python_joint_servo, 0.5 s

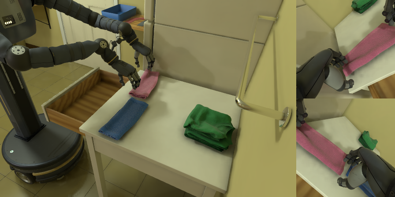R joints 67 1 -78 60 28 -63 59, 680 70 860, 11 1 -99, 99 13 11, 51, tips 15 14 124, 21 80 126, 4 80 126, -13 81 122, -28 83 110. L joints 47 40 -46 83 37 -59 30, 671 272 856, 9 0 -100, -99 6 -9, 51, tips 15 -13 124, 21 -80 126, 4 -80 125, -13 -80 122, -28 -82 110. Torso joints 685. Base. Camera 1050 -684 1422, -27 74 -61, 93 36 4
right.servo_j([1.169, 0.017, -1.355, 1.055, 0.490, -1.095, 1.036])
right.gripper.move(0.051)
right.move_thumb(0.015, 0.014, 0.124)
right.move_index(0.021, 0.080, 0.126)
right.move_middle(0.004, 0.080, 0.126)
right.move_ring(-0.013, 0.081, 0.122)
right.move_little(-0.028, 0.083, 0.110)
left.servo_j([0.814, 0.698, -0.811, 1.450, 0.646, -1.024, 0.518])
left.gripper.move(0.051)
left.move_thumb(0.015, -0.013, 0.124)
left.move_index(0.021, -0.080, 0.126)
left.move_middle(0.004, -0.080, 0.125)
left.move_ring(-0.013, -0.080, 0.122)
left.move_little(-0.028, -0.082, 0.110)
torso.move(0.685)
base.move(0.000, 0.000, 0.000)

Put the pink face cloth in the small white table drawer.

right.servo_j([1.165, -0.004, -1.355, 1.008, 0.487, -1.068, 1.026])
right.move_ring(-0.013, 0.080, 0.122)
right.move_little(-0.028, 0.082, 0.109)
left.servo_j([0.820, 0.680, -0.813, 1.405, 0.642, -1.005, 0.506])
left.move_thumb(0.015, -0.014, 0.124)
left.move_index(0.021, -0.079, 0.126)
